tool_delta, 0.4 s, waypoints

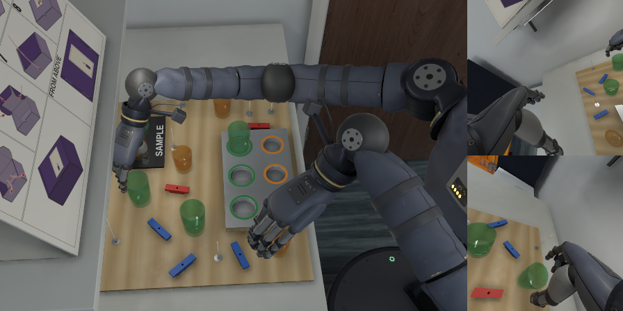R -234 1020 678, 0 100 0, -47 0 -88, 50, tips 15 2 125, 15 91 126, 6 44 74, -10 40 66, -21 39 59. L 82 795 426, 0 100 0, 89 0 45, 96, tips 15 12 123, 21 -106 124, 4 -106 125, -13 -107 122, -28 -104 102. Camera 1140, 0 81 58, 100 0 0

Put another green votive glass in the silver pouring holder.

R500501525500500500493t500506500i500496500m500500499r500500500l500501499 L500500500
